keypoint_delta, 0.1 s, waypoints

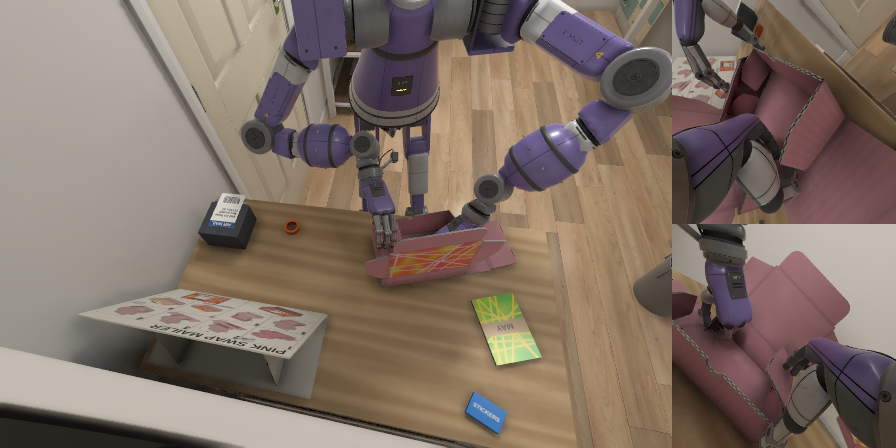R 45 754 441, -6 91 -41, 29 -38 -88, 89, tips 15 -5 124, 22 99 125, 4 98 126, -12 98 122. L 227 817 379, 18 87 -46, 98 -16 8, 0, tips 25 -34 107, 20 -48 106, 7 -45 63, -10 -43 56. Base. Camera 828, -8 84 53, 100 10 0

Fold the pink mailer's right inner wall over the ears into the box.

R502501490502499496502503504t500502500i501498501m500500500 L500501500499501501499501501t500480487i502510494m500501500r500501500 B500500500
